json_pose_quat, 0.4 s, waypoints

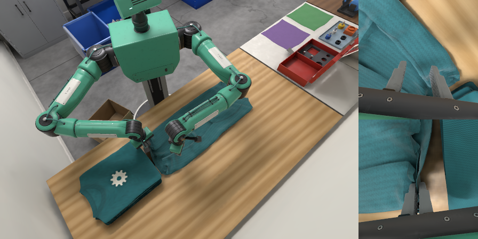R 483 -143 849, -5 13 -99, 38 -91 -14, 4. L 597 14 920, -2 4 -100, 82 -57 -4, 42. Base. Camera 1010 -50 1900, -51 9 -86, 29 95 -7
{"right": {"position": [0.483, -0.143, 0.849], "rotation": [0.070, -0.978, -0.196, 0.012], "gripper": 0.004}, "left": {"position": [0.597, 0.014, 0.920], "rotation": [0.023, -0.887, -0.461, -0.001], "gripper": 0.042}, "base": [0.000, 0.000, 0.000]}

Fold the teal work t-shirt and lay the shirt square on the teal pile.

{"left": {"position": [0.582, 0.042, 0.919], "rotation": [0.014, -0.825, -0.565, 0.002]}}
